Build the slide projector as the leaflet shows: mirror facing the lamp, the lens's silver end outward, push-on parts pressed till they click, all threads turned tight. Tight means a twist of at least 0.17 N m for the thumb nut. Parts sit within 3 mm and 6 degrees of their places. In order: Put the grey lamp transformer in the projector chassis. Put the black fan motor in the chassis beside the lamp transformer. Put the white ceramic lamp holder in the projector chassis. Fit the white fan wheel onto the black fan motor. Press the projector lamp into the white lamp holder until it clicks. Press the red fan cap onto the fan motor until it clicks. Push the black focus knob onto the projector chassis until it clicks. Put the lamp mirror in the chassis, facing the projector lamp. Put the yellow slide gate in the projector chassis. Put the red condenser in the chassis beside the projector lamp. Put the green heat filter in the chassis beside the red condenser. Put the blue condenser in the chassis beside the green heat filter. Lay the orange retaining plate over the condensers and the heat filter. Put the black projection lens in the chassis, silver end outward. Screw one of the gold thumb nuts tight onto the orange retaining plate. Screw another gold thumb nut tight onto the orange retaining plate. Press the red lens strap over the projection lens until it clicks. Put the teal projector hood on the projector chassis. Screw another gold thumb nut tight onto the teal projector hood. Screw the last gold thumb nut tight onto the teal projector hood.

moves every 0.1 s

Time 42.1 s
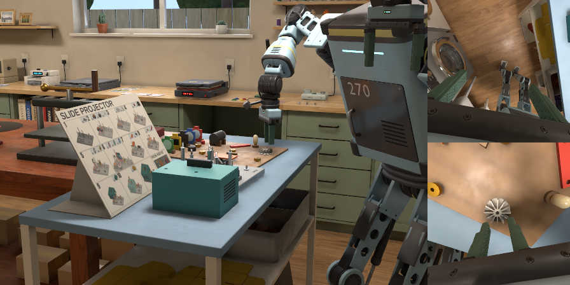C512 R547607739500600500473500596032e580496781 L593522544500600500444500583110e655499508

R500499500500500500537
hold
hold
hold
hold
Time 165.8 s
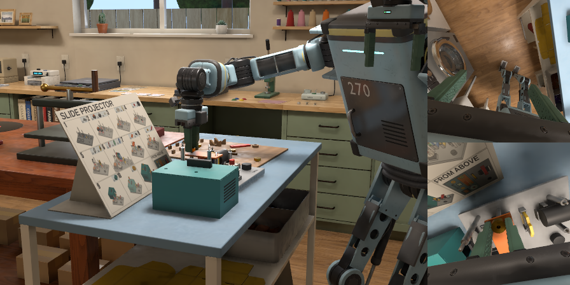C512 R480594654499600500562501579024e519542720 L594523544500600500444500583110e655499508

R499501500500556500500
R499501500500556500500
R499501500499555500500
R499501500499555500500e501504499
R499501500500555500500
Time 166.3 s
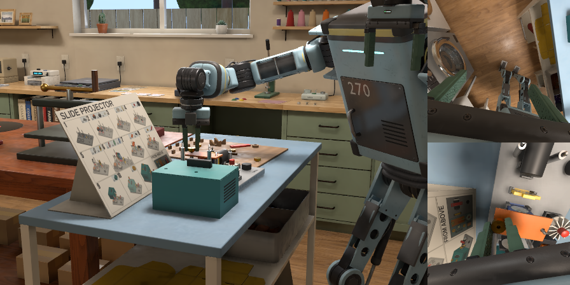C512 R480594653499600500599501489024e519545720 L594522544500600500444500583110e655498508

R499501500500555500500
R500501500499555500500
R500501500500556500500
R500501500500556500500
R500501500499555500500e502505499
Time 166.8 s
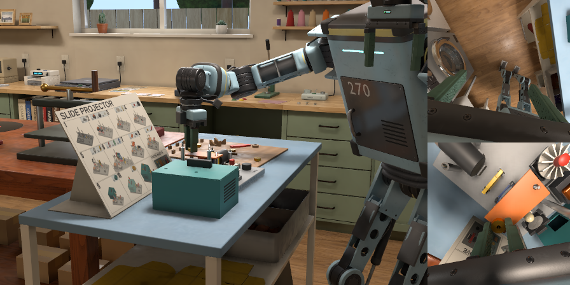C512 R479594654499600500542501409024e521549718 L593522544500600500444500583110e655498508

R500501500499555500500
R500501500499555500500
R500501500499555500500
R500501500499555500500
R500501500499555500500
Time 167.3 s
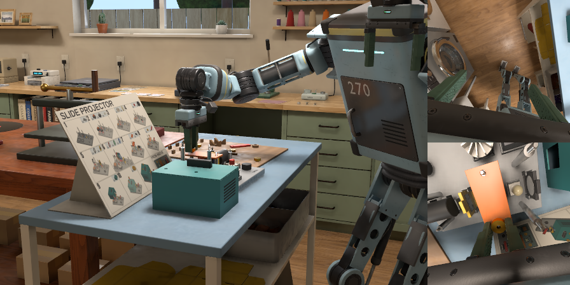C512 R479594654499600501445500416024e522553717 L593522544500600500444500583110e655498508

R500501500499555500500e502507498
R500501500499555500500
R500500500499555500500
R500500500499555500500
R500500500500555500500
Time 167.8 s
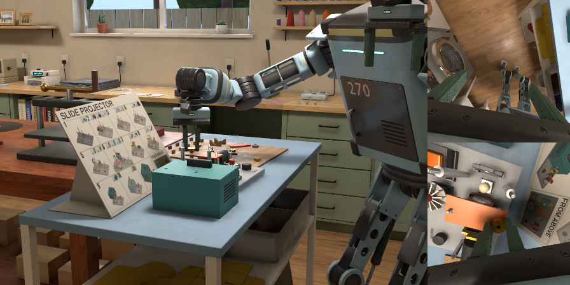C512 R480594654499600500400499502024e524558715 L593522544500600500444500583110e655498508

R500500499500552500500
R500500499500533500500e502505497
hold
R500500500500502500500
hold
hold
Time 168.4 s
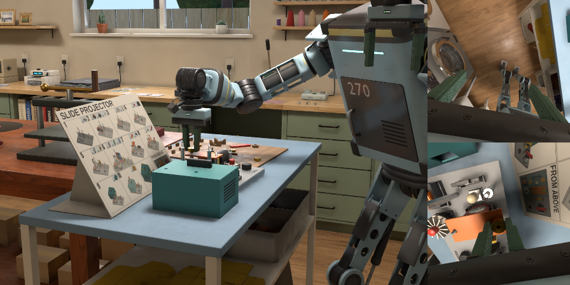C512 R480594654499600500409499541024e525560713 L593522544500600500444500583110e655498508

R499501500500500500510
R499501500500500500508
R500500500
hold
R500500500500496500500
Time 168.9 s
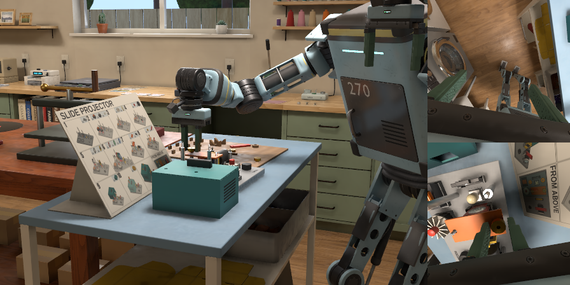C512 R480594654499600500409499541032e525560713 L593522544500600500444500583110e655498508

R500500500500478500500
R500500500500459500500
R500500500500449500500
R500500500500447500500e496488507
R500500500500447500500
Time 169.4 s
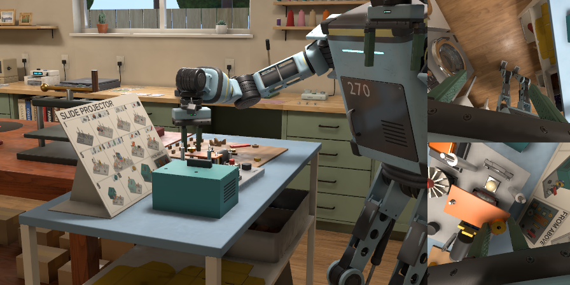C512 R480595654499600500404499472032e523557715 L593522544500600500444500583110e655498508

R500500500500447500500
R501501499500447500500
R500499500500447500500
R499499500500447500500
R500500500500447500500e496490504
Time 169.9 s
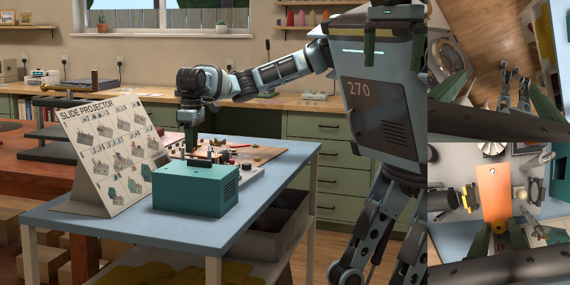C512 R480595654499600500479500402032e522552717 L593522544500600500444500583110e655498508

R500500500500447500500
R500500500500447500500
R500500500500447500500
R500500500500447500500
R500500500500447500500
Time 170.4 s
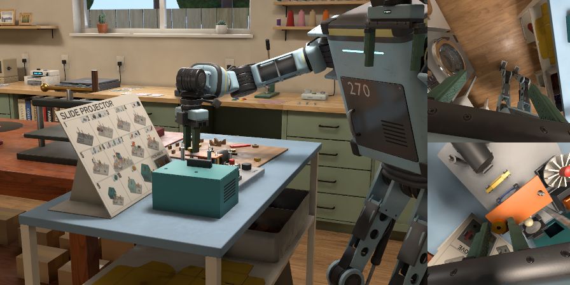C512 R480595654499600500569501428032e520548719 L593522544500600500444500583110e655498508

R500500500500446500500e497491502
R500500500500447500500
R500499500500447500500
R501500500500447500500
R500500500500447500500
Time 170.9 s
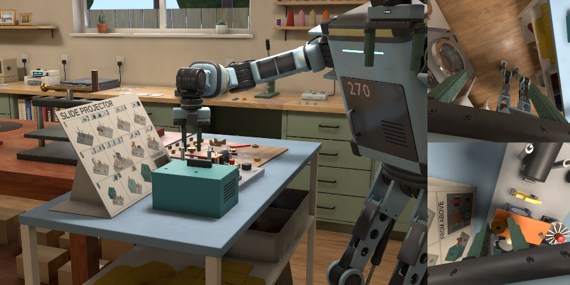C512 R480595654499600500598501518032e519545720 L593522544500600500444500583110e655498508

R500500500500447500500e498492501
R500500499500447501500
R500500500500447501500
R500500500500446500500
R499499500500446500500
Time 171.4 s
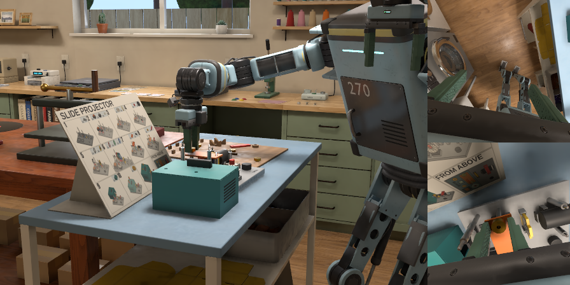C512 R480594654499600500539501592032e519542721 L593522544500600500444500583110e655498508

R500500500500447500500
R500500500500447500500e498493501
R500500500500447500500
R500500500500447501500
R500500500500451501500
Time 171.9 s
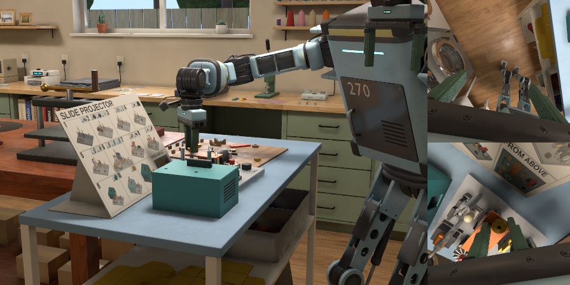C512 R480594654499600500446499584032e518539721 L593522544500600500444500583110e655499508

R500500500500469500500
R500500500500488500500
hold
hold
R500500500500501500468
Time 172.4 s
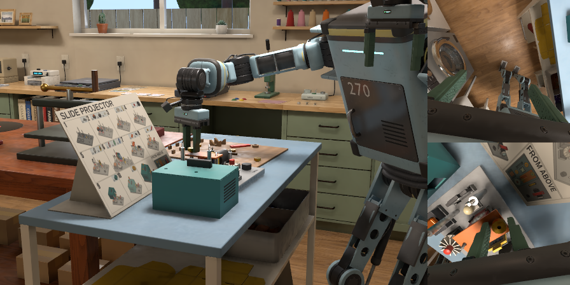C512 R480594654499600500431499573032e518539721 L593522544500600500444500583110e655499508

hold
hold
hold
R500500500500503500500
R500500500500521500500
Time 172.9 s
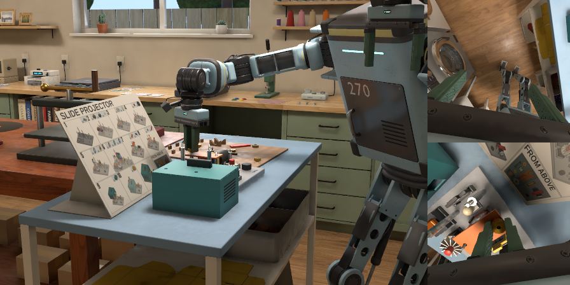C512 R480594654499600500435499576022e518539721 L593522544500600500444500583110e655499508

R500500500500541499500
R500500500500551499500e500501499
R500500500500553500500
R500500500500553500500
R500500500500553500500
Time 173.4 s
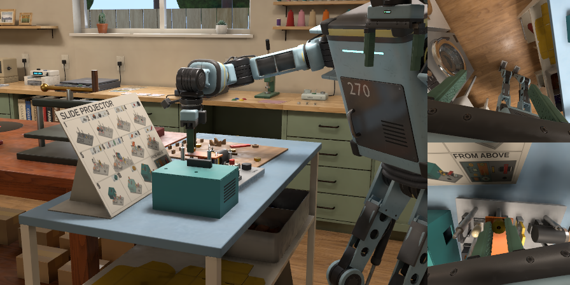C512 R480594654499600500523500597022e518541721 L593522544500600500444500583110e655499508

R500500499500553500500
R500500500500553500500
R500500500500553500500e501503500
R500500500500553500500
R500500499500553500500
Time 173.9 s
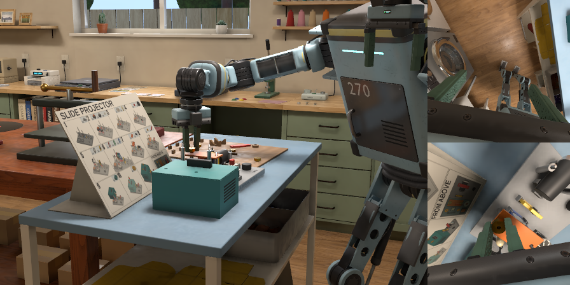C512 R480594654499600500594501535022e519543720 L593522544500600500444500583110e655499508

R500500499500553500500
R500500500499553500500
R500500500500553500500
R500500500500553500500e501503499
R500500500500553500500
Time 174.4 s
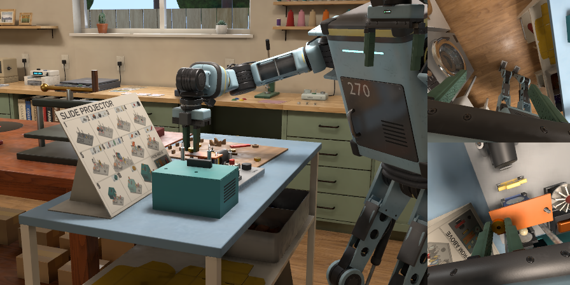C512 R480595654499600500581501442022e520547719 L593522544500600500444500583110e655498508

R500500500500553500500
R500500500500553500500
R500500499500553500500
R500500499500553500500
R500500500500553500500e502505498
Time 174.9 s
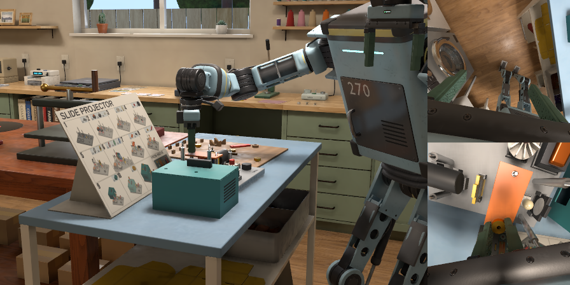C512 R480595654499600500497500400022e521551718 L593522544500600500444500583110e655498508

R500500500500553500500
R500500500500553500500
R500500500500553500500
R500500499500553500500
R500500499500553500500e503507497
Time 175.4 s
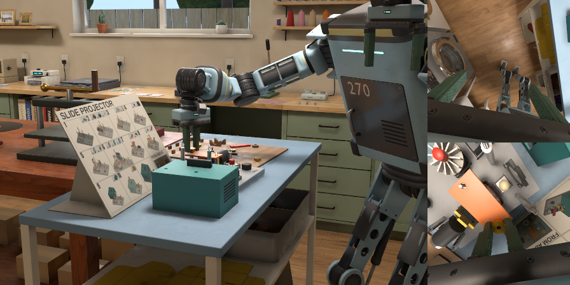C512 R480595654499600500421500439022e523555716 L593522544500600500444500583110e655498508

R500500500500553500500
R500500500500553500500
R500500500500553500500
R500500500500550500500
R500500500500532500500
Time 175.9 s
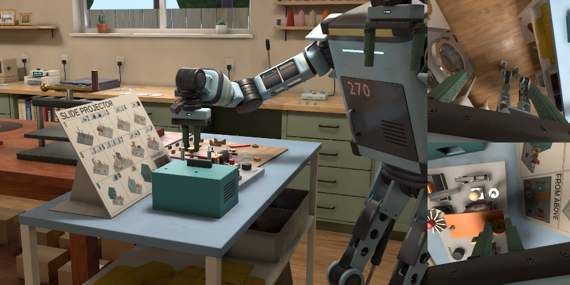C512 R480595654499600500407499536022e525560713 L593522544500600500444500583110e655498508

hold
hold
hold
R500500500500500500510
hold
hold
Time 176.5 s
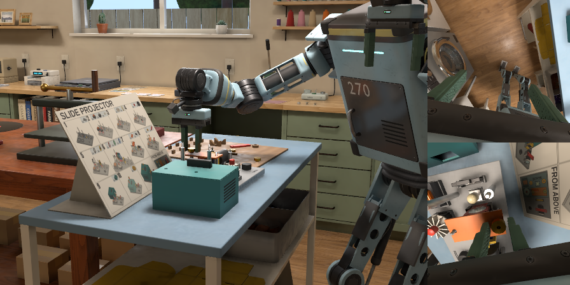C512 R480595654499600500408499540032e525560713 L593522544500600500444500583110e655498508

hold
R500500500500488500500
R500500500500467500500e496491506
R500500500500452501500
R500500500500448500500
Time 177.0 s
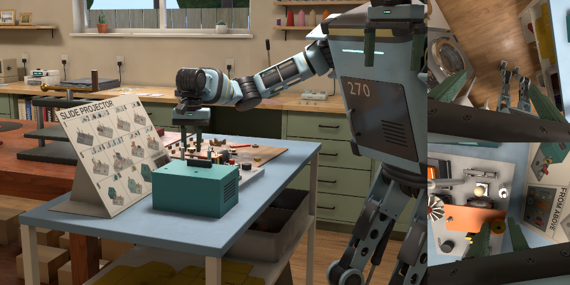C512 R480595654499600501400499509032e524558715 L593522544500600500444500583110e655498508

R500500499500447500500
R500499500500447500500
R500499500500447500500e496489506
R500500500500447500500
R500500500500447500500
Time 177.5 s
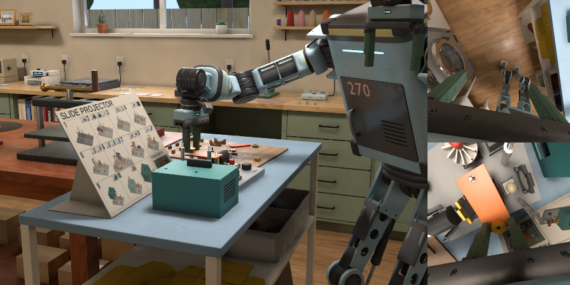C512 R480595654499600500445499417032e522553717 L593522544500600500444500583110e655498508

R500500500500447500500
R500500500500447500500
R500500500500447500500
R500500500501447500500e497490503
R500500500500447500500
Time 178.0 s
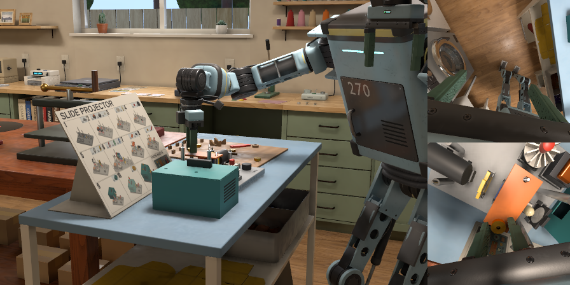C512 R480595654499600500538501408032e521549719 L593522544500600500444500583110e655498508

R500500500500447500500
R500500500500447500500
R500500500500447500500
R500500500500447500500
R500500500500447500500e498491502
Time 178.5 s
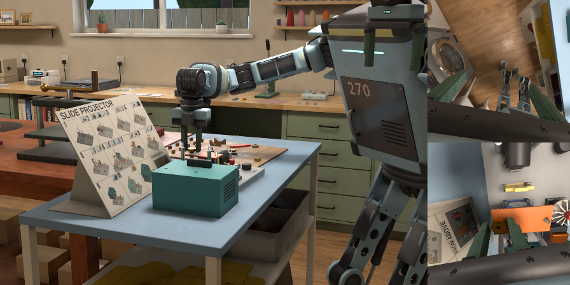C512 R480595654499600500598501480032e520546720 L593522544500600500444500583110e655498508

R500500500500447500500
R500499500500447501500
R501500500500446500500
R500500500500446500500
R499500500500447500500
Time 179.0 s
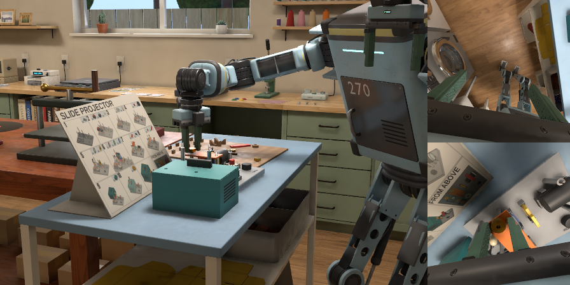C512 R480595654499600500570501571032e519543720 L593522544500600500444500583110e655498508

R500500500500447501500e498493501
R500500500500447501500
R500500500500447500500
R500500500500447500500
R500500500500447500500
